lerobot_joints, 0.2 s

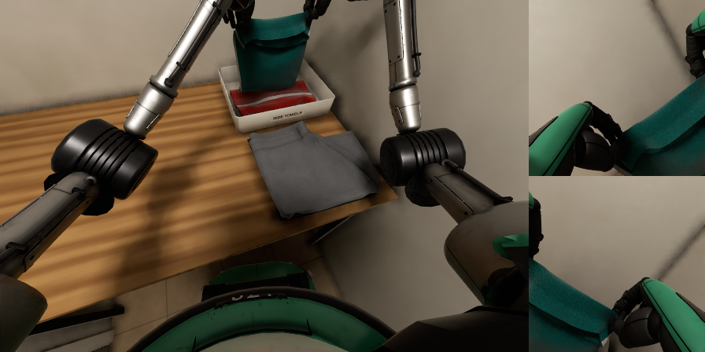R joints 66 19 -12 77 35 -64 -1, 749 -206 248, 44 19 -88, 86 19 47, 0, tips 17 46 121, 18 61 126, 4 59 125, -12 53 121, -28 54 109. L joints 75 -1 -43 75 -2 -77 48, 714 -28 247, 47 -3 -88, -88 -8 -46, 2, tips 18 -44 123, 20 -62 127, 5 -59 126, -13 -51 122, -28 -54 109. Torso joints 201. Base. Head -7 49. Camera 151 -9 433, 51 -8 -86, -12 -99 2
{"right_j1.pos": 66.0, "right_j2.pos": 18.7, "right_j3.pos": -12.5, "right_j4.pos": 77.2, "right_j5.pos": 34.6, "right_j6.pos": -64.4, "right_j7.pos": -1.4, "right_grip.pos": 0, "right_thumb_x.pos": 16.5, "right_thumb_y.pos": 45.8, "right_thumb_z.pos": 121.3, "right_index_x.pos": 18.0, "right_index_y.pos": 60.6, "right_index_z.pos": 125.9, "right_middle_x.pos": 3.8, "right_middle_y.pos": 59.1, "right_middle_z.pos": 125.1, "right_ring_x.pos": -12.4, "right_ring_y.pos": 52.7, "right_ring_z.pos": 121.3, "right_little_x.pos": -27.9, "right_little_y.pos": 54.4, "right_little_z.pos": 109.1, "left_j1.pos": 75.0, "left_j2.pos": -1.0, "left_j3.pos": -42.8, "left_j4.pos": 75.0, "left_j5.pos": -1.9, "left_j6.pos": -76.7, "left_j7.pos": 48.2, "left_grip.pos": 2, "left_thumb_x.pos": 18.2, "left_thumb_y.pos": -43.7, "left_thumb_z.pos": 122.6, "left_index_x.pos": 20.3, "left_index_y.pos": -62.0, "left_index_z.pos": 126.7, "left_middle_x.pos": 4.7, "left_middle_y.pos": -58.8, "left_middle_z.pos": 125.9, "left_ring_x.pos": -12.7, "left_ring_y.pos": -51.4, "left_ring_z.pos": 121.6, "left_little_x.pos": -28.0, "left_little_y.pos": -53.9, "left_little_z.pos": 109.2, "t1.pos": 201.2, "forward.pos": 0.0, "left.pos": 0.0, "turn_left.pos": 0.0, "pan.pos": -6.8, "tilt.pos": 48.8}

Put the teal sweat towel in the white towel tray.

{"right_j1.pos": 65.7, "right_j2.pos": 19.1, "right_j3.pos": -12.8, "right_j4.pos": 77.8, "right_j5.pos": 34.5, "right_j6.pos": -66.7, "right_j7.pos": -0.9, "right_grip.pos": 0, "right_thumb_x.pos": 20.9, "right_thumb_y.pos": 75.8, "right_thumb_z.pos": 102.6, "right_index_x.pos": 19.6, "right_index_y.pos": 36.7, "right_index_z.pos": 115.6, "right_middle_x.pos": 5.0, "right_middle_y.pos": 47.7, "right_middle_z.pos": 119.4, "right_ring_x.pos": -12.4, "right_ring_y.pos": 52.6, "right_ring_z.pos": 121.3, "right_little_x.pos": -27.9, "right_little_y.pos": 54.3, "right_little_z.pos": 109.1, "left_j1.pos": 74.3, "left_j2.pos": -1.1, "left_j3.pos": -42.7, "left_j4.pos": 75.7, "left_j5.pos": -1.2, "left_j6.pos": -78.2, "left_j7.pos": 47.9, "left_grip.pos": 0, "left_thumb_x.pos": 20.9, "left_thumb_y.pos": -77.7, "left_thumb_z.pos": 102.4, "left_index_x.pos": 19.5, "left_index_y.pos": -34.5, "left_index_z.pos": 114.5, "left_middle_x.pos": 5.0, "left_middle_y.pos": -46.2, "left_middle_z.pos": 119.8, "left_ring_x.pos": -12.7, "left_ring_y.pos": -51.9, "left_ring_z.pos": 121.4, "left_little_x.pos": -28.0, "left_little_y.pos": -54.3, "left_little_z.pos": 109.2, "t1.pos": 201.3, "forward.pos": -0.1, "left.pos": 0.0, "turn_left.pos": 0.0, "pan.pos": -6.8, "tilt.pos": 48.8}
